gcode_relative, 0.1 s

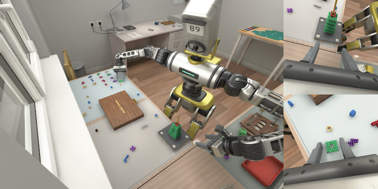R 140 -590 20, 45 55 -71, 78 -63 0, 47. L 306 233 156, -14 -69 -71, -98 20 0, 60. Base. Camera 763 273 759, -54 -52 -66, -69 72 0

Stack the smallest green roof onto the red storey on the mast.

T1 G91 G1 X-0.1 Y0.1 Z-0.9
